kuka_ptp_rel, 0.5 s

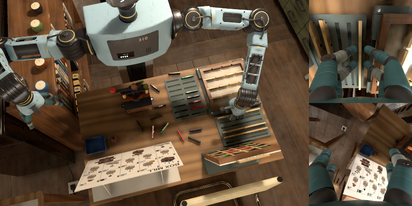R joints 97 102 -65 129 -70 115 91, 286 -394 353, 0 0 -100, -50 87 0, 112, tips 19 -66 131, 19 66 131, -19 66 131, -19 -66 131. L joints 53 83 -81 106 78 -65 25, 381 411 44, 0 0 -100, -100 0 0, 13, tips 19 15 131, 19 -14 131, -19 -15 131, -19 15 131. Torso joints 750. Base. Camera 686 -37 1232, -35 6 -93, 23 97 -2

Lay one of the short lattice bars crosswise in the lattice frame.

R: PTP_REL {A1 -0.03, A2 0.01, A3 -0.04, A4 -0.07, A5 -0.06, A6 -0.03, A7 -0.10}
L: PTP_REL {A1 -1.69, A2 -0.48, A3 -0.14, A4 -6.48, A5 1.91, A6 2.39, A7 -6.66}
L: GRIP(13.2)
